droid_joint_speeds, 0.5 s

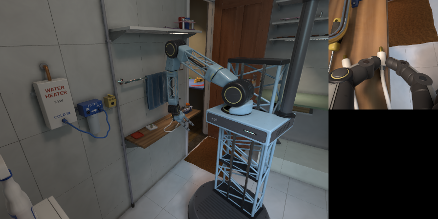R joints 81 57 -5 120 66 -41 117, -66 -607 789, -61 -37 -70, -18 92 -34, 7, tips 0 -16 176, 30 125 157, 0 14 178, -30 124 158. Torso joints 566. Base. Camera 914 478 1467, -55 -75 -36, -80 60 -4

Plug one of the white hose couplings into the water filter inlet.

[0.00, 0.00, 0.00, -0.01, 0.04, 0.00, 0.00, 0.96, 0.000, 0.000, 0.000, 0.000, 0.000, 0.000, 0.000, 0.000, 0.000, 0.000, 0.000, 0.000, 0.000, 0.000, 0.000, 0.000]
